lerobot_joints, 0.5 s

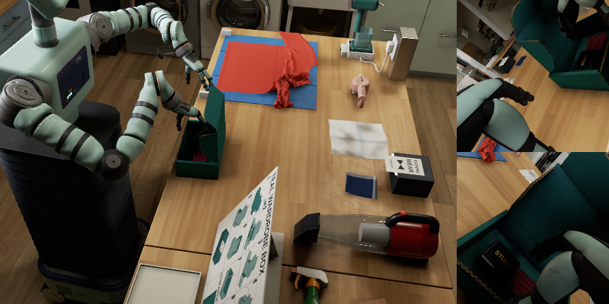R joints 64 20 -49 108 75 -130 113, 468 23 1002, 1 0 -100, 99 13 1, 64, tips 13 1 105, 18 77 105, 3 78 105. L joints 32 75 -20 135 81 -77 60, 432 233 1034, 13 -6 -99, -91 40 -14, 81, tips 13 10 103, 18 -85 105, 3 -89 105. Torso joints 277. Base. Camera 845 -1101 1966, -16 73 -67, 97 23 2
{"right_j1.pos": 64.2, "right_j2.pos": 20.3, "right_j3.pos": -49.1, "right_j4.pos": 108.4, "right_j5.pos": 75.3, "right_j6.pos": -129.8, "right_j7.pos": 112.8, "right_grip.pos": 80, "right_thumb_x.pos": 12.6, "right_thumb_y.pos": 0.8, "right_thumb_z.pos": 104.5, "right_index_x.pos": 17.7, "right_index_y.pos": 77.4, "right_index_z.pos": 105.4, "right_middle_x.pos": 3.5, "right_middle_y.pos": 77.8, "right_middle_z.pos": 105.4, "left_j1.pos": 32.2, "left_j2.pos": 75.5, "left_j3.pos": -20.2, "left_j4.pos": 134.6, "left_j5.pos": 80.7, "left_j6.pos": -77.1, "left_j7.pos": 60.2, "left_grip.pos": 100, "left_thumb_x.pos": 12.6, "left_thumb_y.pos": 10.3, "left_thumb_z.pos": 103.3, "left_index_x.pos": 17.6, "left_index_y.pos": -85.4, "left_index_z.pos": 105.4, "left_middle_x.pos": 3.3, "left_middle_y.pos": -89.5, "left_middle_z.pos": 105.2, "t1.pos": 276.7, "forward.pos": 0.0, "left.pos": 0.0, "turn_left.pos": 0.0}

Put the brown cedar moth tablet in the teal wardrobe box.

{"right_j1.pos": 53.9, "right_j2.pos": 38.9, "right_j3.pos": -38.8, "right_j4.pos": 127.1, "right_j5.pos": 85.2, "right_j6.pos": -132.0, "right_j7.pos": 109.7, "right_grip.pos": 80, "right_thumb_x.pos": 12.8, "right_thumb_y.pos": 0.1, "right_thumb_z.pos": 104.5, "right_index_x.pos": 17.6, "right_index_y.pos": 77.5, "right_index_z.pos": 105.4, "right_middle_x.pos": 3.5, "right_middle_y.pos": 78.0, "right_middle_z.pos": 105.4, "left_j1.pos": 32.1, "left_j2.pos": 75.5, "left_j3.pos": -20.2, "left_j4.pos": 134.5, "left_j5.pos": 80.6, "left_j6.pos": -77.0, "left_j7.pos": 60.0, "left_grip.pos": 100, "left_thumb_x.pos": 12.7, "left_thumb_y.pos": 10.4, "left_thumb_z.pos": 103.6, "left_index_x.pos": 17.8, "left_index_y.pos": -88.7, "left_index_z.pos": 104.2, "left_middle_x.pos": 3.4, "left_middle_y.pos": -89.8, "left_middle_z.pos": 105.2, "t1.pos": 277.1, "forward.pos": -0.2, "left.pos": 0.0, "turn_left.pos": 0.0}
